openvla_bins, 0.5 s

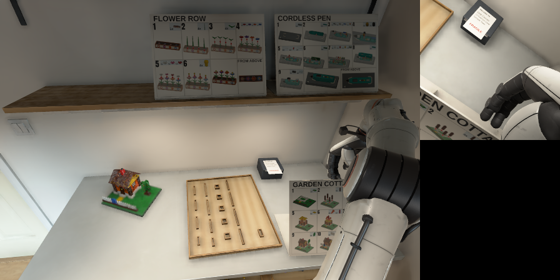R 517 160 756, 2 100 9, -3 -9 100, 43, tips 21 34 176, 34 99 178, 9 99 178, -14 57 94, -30 56 85. Base. Camera 803, 0 -84 -54

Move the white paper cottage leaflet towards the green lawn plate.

128 131 128 128 128 128 69 128 131 128 128 125 128 128 125 128 128 128 128 128 128 128 128 128 128
